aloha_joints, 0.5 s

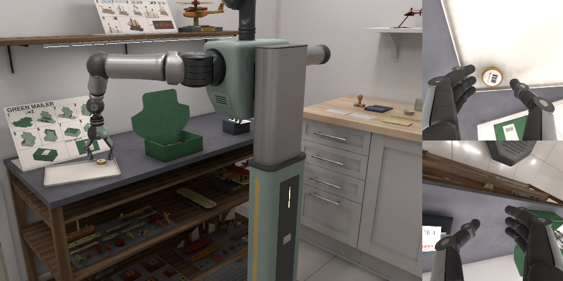R joints 109 90 -118 135 -63 1 23, 380 -306 936, 18 33 -93, -38 89 25, 46, tips 0 -33 145, 23 31 147, 0 31 147, -23 31 147. L joints 95 40 -123 72 -63 12 4, 605 366 842, 0 0 -100, 50 87 0, 62, tips 0 41 145, 23 -40 147, 0 -38 147, -23 -40 147. Torso joints 748. Base. Camera -913 1050 1423, 71 -64 -31, -67 -74 -1
[1.660, 0.703, -2.147, 1.256, -1.093, 0.215, 0.066, 0.49, 0.000, 0.041, 0.145, 0.023, -0.040, 0.147, 0.000, -0.038, 0.147, -0.023, -0.040, 0.147, 1.906, 1.569, -2.057, 2.348, -1.094, 0.017, 0.394, 0.36, 0.000, -0.033, 0.145, 0.023, 0.031, 0.147, 0.000, 0.031, 0.147, -0.023, 0.031, 0.147, 0.748, 0.000, 0.000, 0.000]

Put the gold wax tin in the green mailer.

[1.612, 0.688, -2.145, 1.223, -1.058, 0.204, 0.059, 0.45, 0.000, 0.039, 0.145, 0.023, -0.036, 0.147, 0.000, -0.036, 0.146, -0.023, -0.037, 0.147, 1.906, 1.568, -2.057, 2.347, -1.094, 0.017, 0.395, 0.36, 0.000, -0.032, 0.145, 0.023, 0.031, 0.147, 0.000, 0.031, 0.147, -0.023, 0.031, 0.147, 0.748, 0.000, 0.000, 0.000]
